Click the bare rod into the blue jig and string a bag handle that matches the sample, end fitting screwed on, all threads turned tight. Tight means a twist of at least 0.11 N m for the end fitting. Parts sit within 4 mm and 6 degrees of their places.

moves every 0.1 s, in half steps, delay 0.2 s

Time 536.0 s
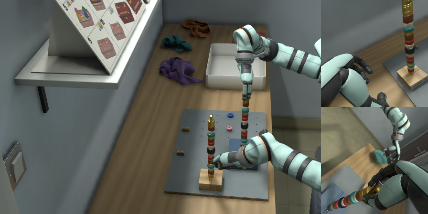C532 R563720611500600501478501402016t513525604i518553604m504554604e596713687 L541743541508591542598500482029t513489591i513432591m505463562e618711472

R500496500498580500500t502512497
R500496500500582500500
R500496500500582500500
R500496500498580500500
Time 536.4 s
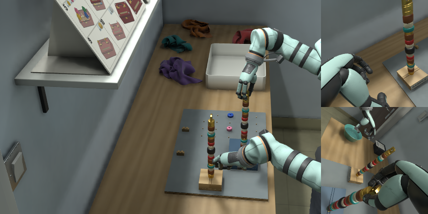C532 R563720611500600500421500439016t513525604i518553604m504554605e603701692 L541743541508591542598500482029t513489591i513432591m505463562e618711472

R500496500498582500500
R500496502500582500500
R500496502500578500500
R500496502500566502500
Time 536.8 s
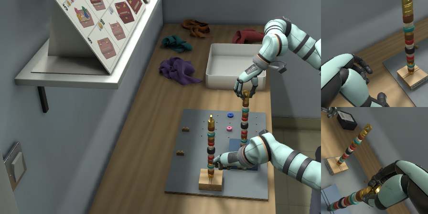C532 R562720611500600500400500496016t513525604i518552604m503554605e607686684 L541743541508591542598500482029t513489591i513432591m505463562e618711472

R502496502500550502500
R502496502500528500500e501486473
hold
Rt504513496i499495499
